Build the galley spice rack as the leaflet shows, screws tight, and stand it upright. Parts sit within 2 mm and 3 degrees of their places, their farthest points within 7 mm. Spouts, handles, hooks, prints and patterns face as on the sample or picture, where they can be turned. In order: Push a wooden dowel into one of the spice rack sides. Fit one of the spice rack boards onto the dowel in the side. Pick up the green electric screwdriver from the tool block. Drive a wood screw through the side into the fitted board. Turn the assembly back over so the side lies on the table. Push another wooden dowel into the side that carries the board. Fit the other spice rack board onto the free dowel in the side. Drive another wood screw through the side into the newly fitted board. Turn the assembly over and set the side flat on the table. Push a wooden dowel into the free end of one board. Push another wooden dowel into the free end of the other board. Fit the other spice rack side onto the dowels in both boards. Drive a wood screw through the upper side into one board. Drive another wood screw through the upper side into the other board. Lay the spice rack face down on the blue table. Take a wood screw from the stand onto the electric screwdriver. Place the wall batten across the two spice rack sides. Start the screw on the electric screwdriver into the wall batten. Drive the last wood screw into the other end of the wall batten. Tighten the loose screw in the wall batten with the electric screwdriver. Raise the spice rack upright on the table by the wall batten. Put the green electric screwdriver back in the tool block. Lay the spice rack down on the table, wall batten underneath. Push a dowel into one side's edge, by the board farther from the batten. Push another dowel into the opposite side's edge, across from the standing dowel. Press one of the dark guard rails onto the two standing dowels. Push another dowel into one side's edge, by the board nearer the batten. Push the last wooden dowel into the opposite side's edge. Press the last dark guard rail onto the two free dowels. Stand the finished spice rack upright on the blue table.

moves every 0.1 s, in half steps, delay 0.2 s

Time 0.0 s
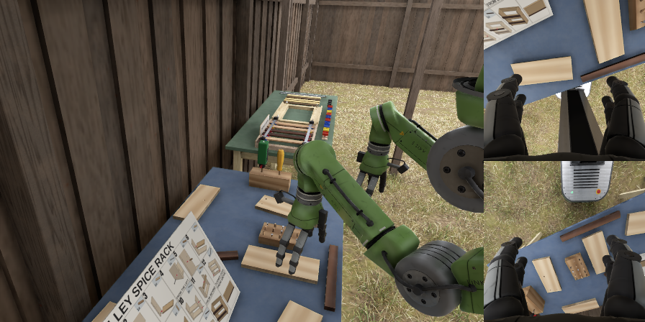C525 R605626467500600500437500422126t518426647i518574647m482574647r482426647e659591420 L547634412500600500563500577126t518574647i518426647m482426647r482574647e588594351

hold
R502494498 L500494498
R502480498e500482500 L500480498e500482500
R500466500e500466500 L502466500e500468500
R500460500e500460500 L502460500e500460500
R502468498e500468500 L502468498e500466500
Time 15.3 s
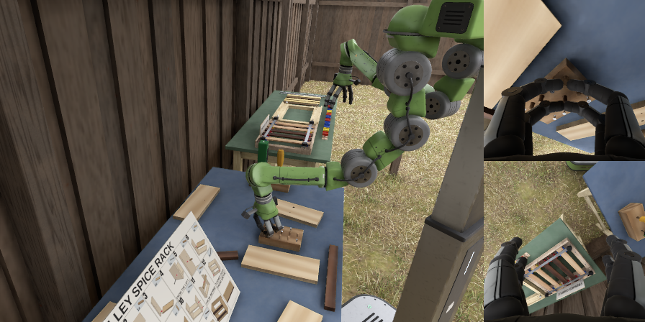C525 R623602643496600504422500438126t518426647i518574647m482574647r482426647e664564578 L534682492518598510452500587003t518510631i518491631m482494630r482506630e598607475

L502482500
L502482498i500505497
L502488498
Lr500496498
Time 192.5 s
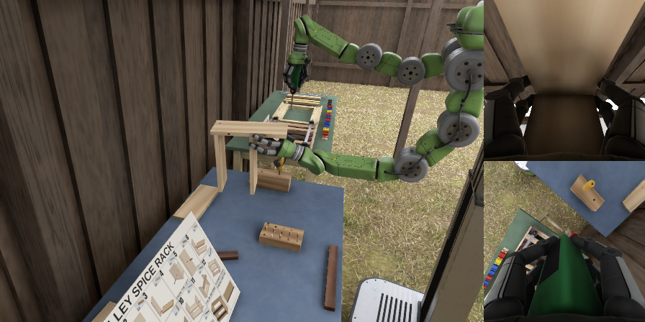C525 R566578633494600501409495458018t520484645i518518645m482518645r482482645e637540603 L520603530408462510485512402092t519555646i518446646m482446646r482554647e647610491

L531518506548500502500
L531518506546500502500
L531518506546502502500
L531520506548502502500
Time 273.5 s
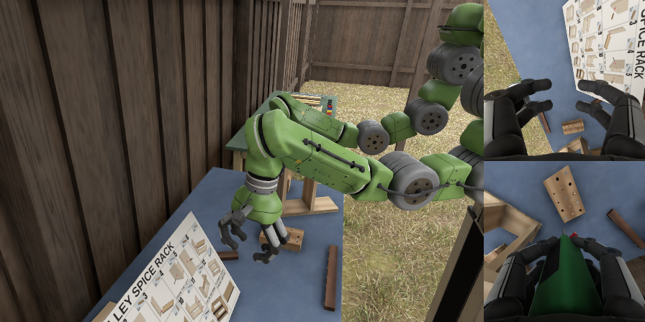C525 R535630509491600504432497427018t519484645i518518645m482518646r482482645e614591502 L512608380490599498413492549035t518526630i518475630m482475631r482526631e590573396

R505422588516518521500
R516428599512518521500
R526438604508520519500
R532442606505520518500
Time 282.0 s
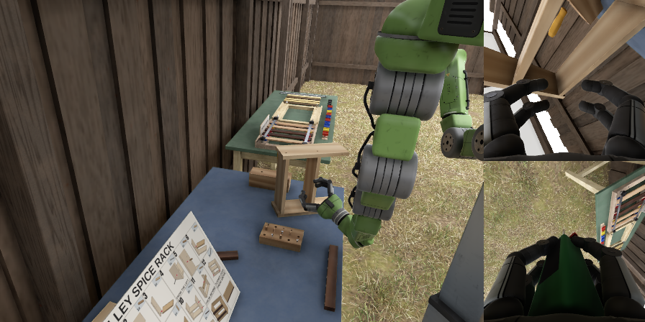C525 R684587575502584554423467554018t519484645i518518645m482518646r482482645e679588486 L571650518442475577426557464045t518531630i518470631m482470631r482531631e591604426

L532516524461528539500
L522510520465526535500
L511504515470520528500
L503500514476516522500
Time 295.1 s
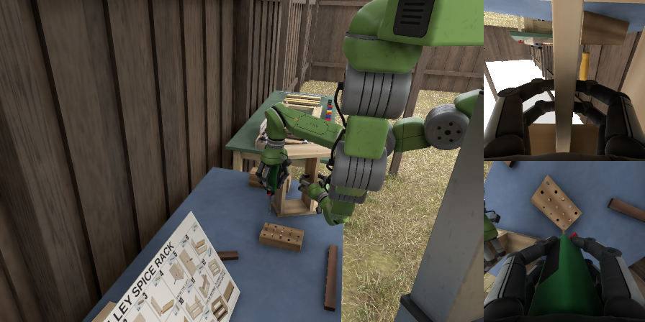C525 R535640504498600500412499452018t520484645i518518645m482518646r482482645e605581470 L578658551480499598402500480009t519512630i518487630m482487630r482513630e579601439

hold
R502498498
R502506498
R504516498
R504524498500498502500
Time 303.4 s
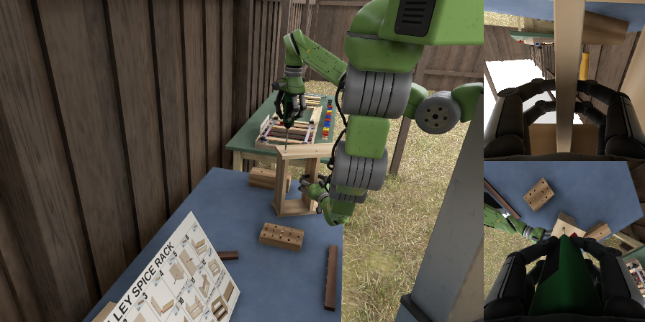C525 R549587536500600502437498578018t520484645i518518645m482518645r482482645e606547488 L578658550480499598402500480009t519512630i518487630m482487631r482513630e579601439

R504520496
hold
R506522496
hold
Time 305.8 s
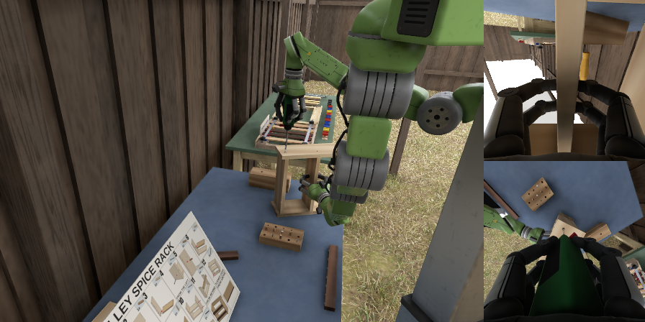C525 R549589536499600503436497577018t520484645i518518645m482518645r482482645e606549488 L579658550480499598402500480009t519512630i518487630m482487630r482513630e579601440

hold
hold
R504544498
hold
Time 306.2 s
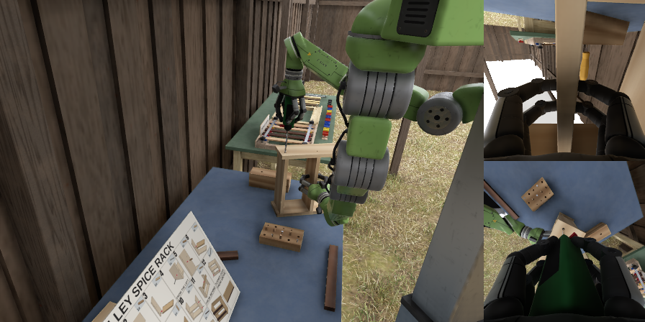C525 R549589536499600503436497577018t520484645i518518645m482518645r482482645e606549488 L579658550480499598402500480009t519512630i518487630m482487630r482513630e579601440

hold
hold
R506542496
R506542496
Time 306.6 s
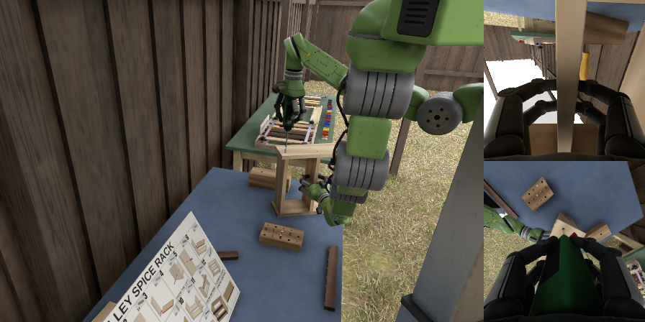C525 R549589536499600503436497577018t520484645i518518645m482518645r482482645e606549488 L579658550480499598402500480009t519512630i518487630m482487630r482513630e579601440

hold
R506544498
hold
hold
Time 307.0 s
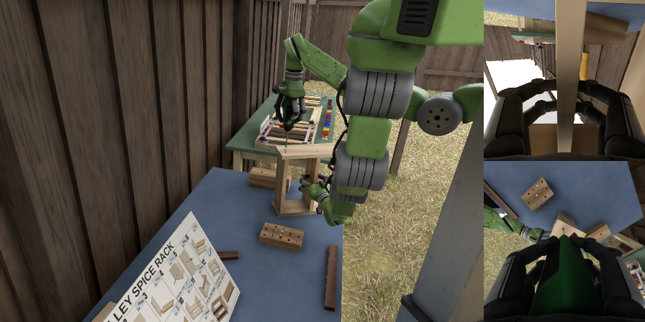C525 R549590536499600503436497577018t520484645i518518645m482518645r482482645e606550488 L579658550480499598402500480009t519512630i518487630m482487630r482513630e579601440

hold
R506544498
hold
hold
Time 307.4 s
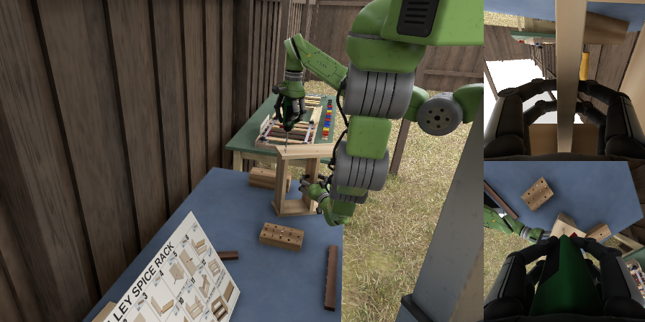C525 R549590536499600503436497577018t520484645i518518645m482518645r482482645e606550488 L579658550480499598402500480009t519512630i518487630m482487630r482513630e579601440

hold
R506544496
hold
hold
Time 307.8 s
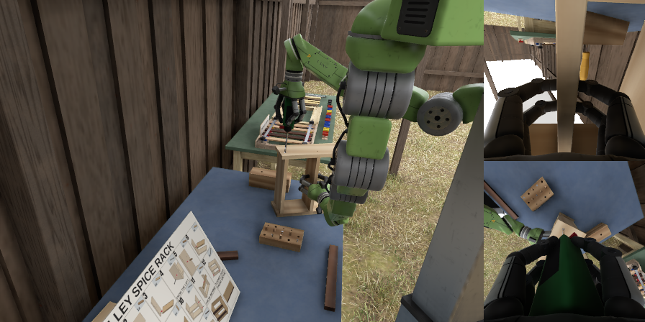C525 R549591536499600503436497577018t520484645i518518645m482518645r482482645e606550488 L579658550480499598402500480009t519512630i518487630m482487630r482513630e579601440

R504544498
hold
R506544498
R506544498
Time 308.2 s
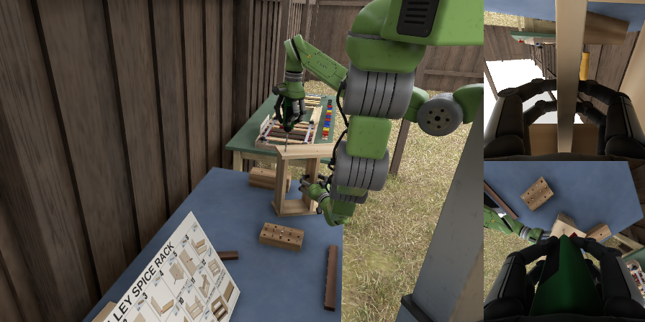C525 R549591536499600503436497577018t520484645i518518645m482518645r482482645e606551488 L579658550480499598402500480009t519512630i518487630m482487630r482513630e579601440

R506544498
hold
R506546498
hold
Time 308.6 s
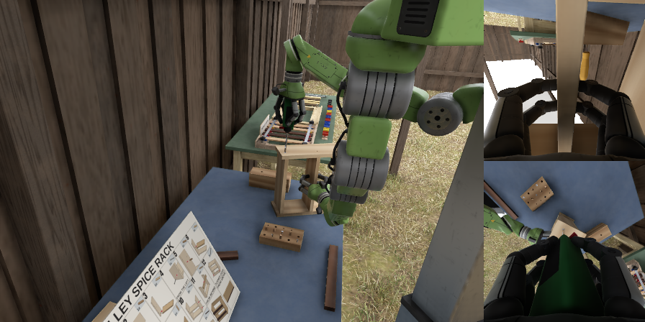C525 R549591536499600503436497577018t520484645i518518645m482518645r482482645e606551488 L579658550480499598402500480009t519512630i518487630m482487630r482513630e579601440

R506544496
hold
R506544498
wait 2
R506532498
R506520498
R506506498
R506492496
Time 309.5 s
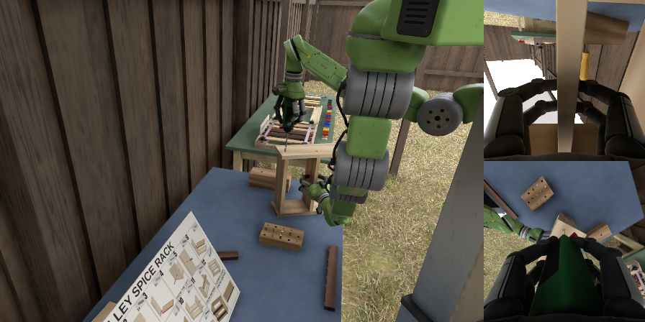C525 R549591536499600503436497577018t520484645i518518645m482518645r482482645e606551488 L579658550480499598402500480009t519512630i518487630m482487630r482513630e579601440

R506476496
R504464494 Li501532462m501533473r501468478
R503468492
hold
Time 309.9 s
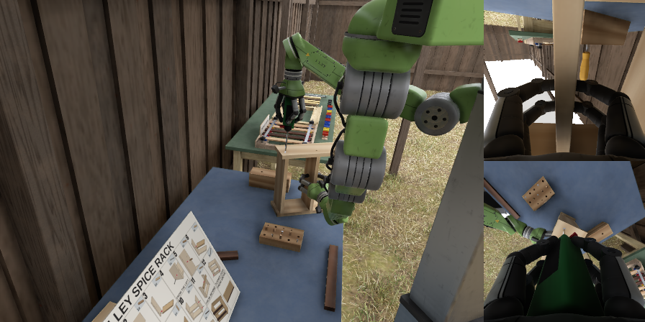C525 R549589537500600502437499578018t520484645i518518645m482518645r482482645e607549488 L578658552479499598402500479009t518512630i518487630m482487631r482513630e579601440

hold
hold
hold
hold
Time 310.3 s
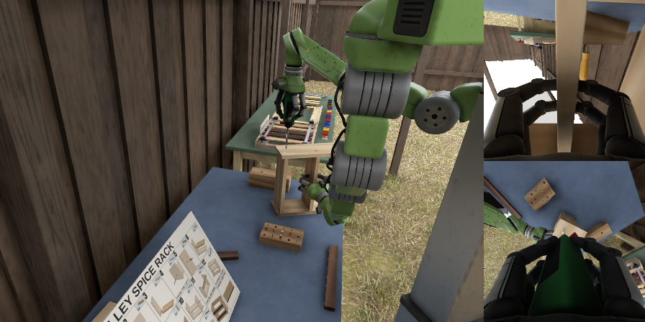C525 R549586536501600502437499578018t520484645i518518645m482518645r482482645e606546488 L578658551480499598402500480009t518512630i518487630m482487631r482513631e579601439

hold
R506498496
hold
hold
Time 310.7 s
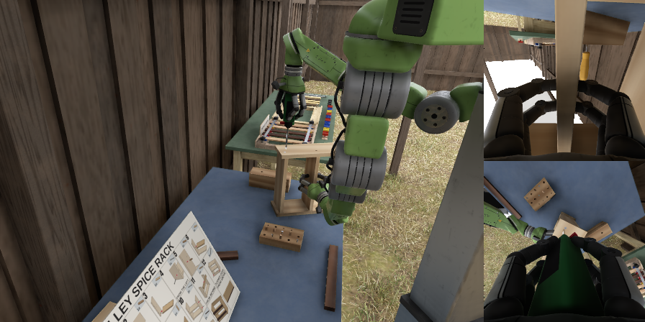C525 R549586536501600502437499578018t520484645i518518645m482518645r482482645e606546488 L578658551480499598402500480009t518512630i518487630m482487631r482513631e579601439

hold
R502476496498498500500
R496460494496494502500
R477462490497478508500
R460486479497464514500
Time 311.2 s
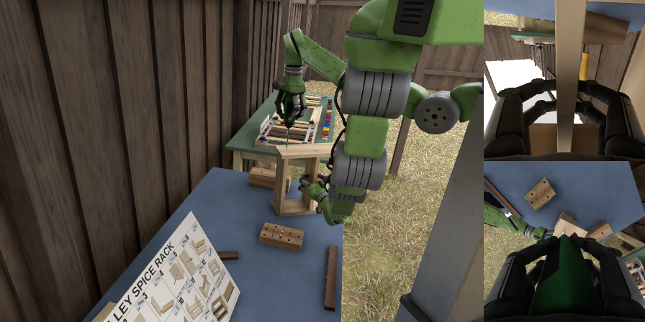C525 R549585536501600501437500578018t520484645i518518645m482518645r482482645e606545488 L578658551480499598402500480009t518512630i518487630m482487631r482513631e579601439

R451528464501454514500
R454570449505450510500
R475596432504450504500
R500598422504456500500
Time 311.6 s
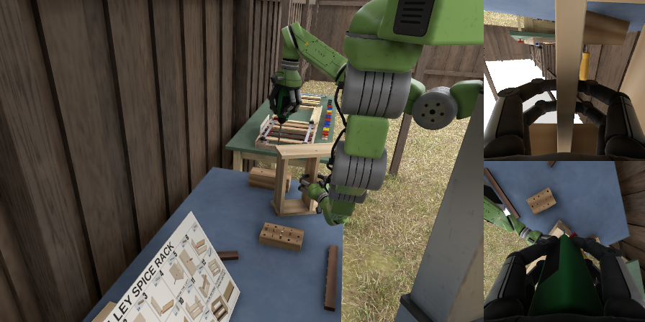C525 R541583532493600499421495561018t520484645i518518645m482518645r482482645e604545488 L578658551480499598402500480009t518512630i518487630m482487631r482513631e579601439

R520598416504460498500
R525596414504460496500e534580443
R525596414504460496500e536572445
R526592418504462496500e534566449
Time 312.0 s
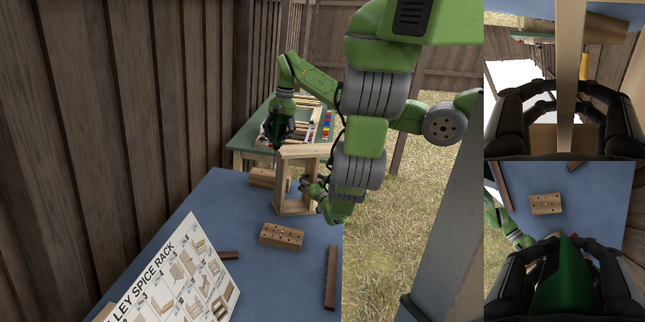C525 R539604517493600499405494532018t520484645i518518645m482518645r482482645e606563478 L578658551480499598402500480009t518512630i518487630m482487631r482513631e579601439

R524586426502466494500e531558456
R521578436502468494500e527546464
R516568451502472496500e522536472
R511558465502476498500
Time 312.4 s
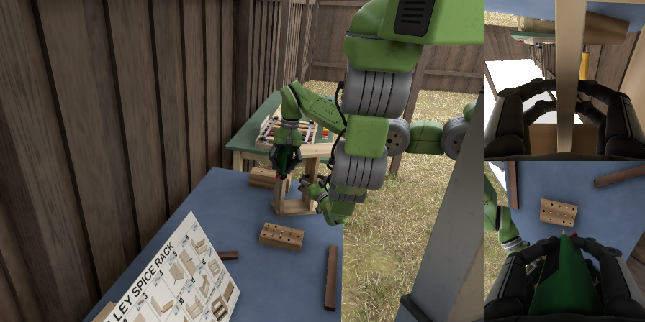C525 R544622502496600501400496507018t520484645i518518645m482518645r482482645e614578466 L578658551480499598402500480009t518512630i518487630m482487631r482513631e579601439

R509546481502484498500
R505534492500490498500
R502516498
hold
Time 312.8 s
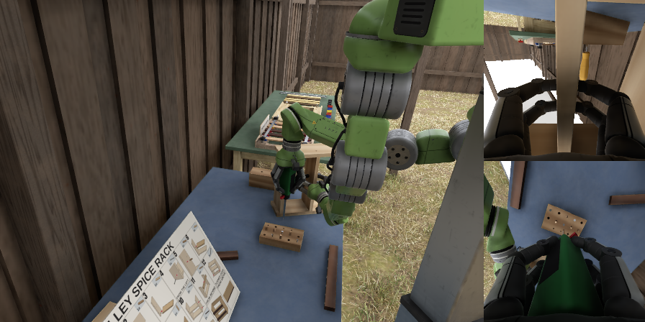C525 R547638493499600502401499487018t520484645i518518645m482518645r482482645e618585461 L578658551480499598402500480009t518512630i518487630m482487631r482513631e579601439

hold
hold
hold
hold
Li501532462m501533472r501468477
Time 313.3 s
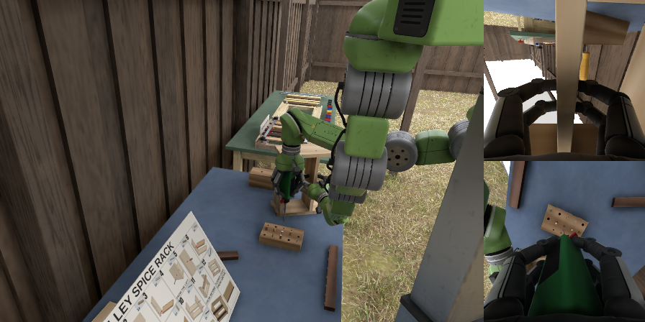C525 R547640493499600501401500485018t520484645i518518645m482518645r482482645e618586461 L578658551480499598402500480009t518512630i518487630m482487631r482513631e579601439

R500496498i500458474
hold
R502496498
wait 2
R502506498
R502518498
R504524498502500502500
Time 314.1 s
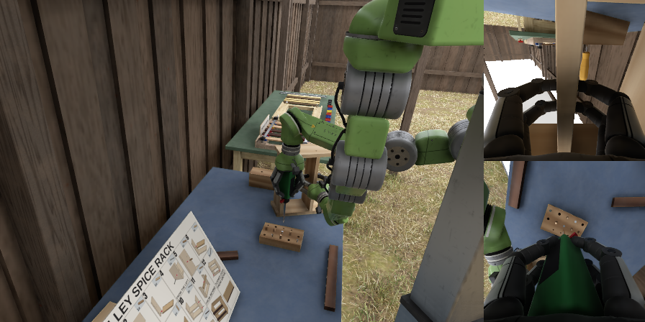C525 R546640493499600501401500485018t520484645i518518645m482518645r482482645e617585461 L578658551480499598402500480009t518512630i518487630m482487631r482513631e579601439

R504524498
R504526498500500502500
R502522498
R502518498
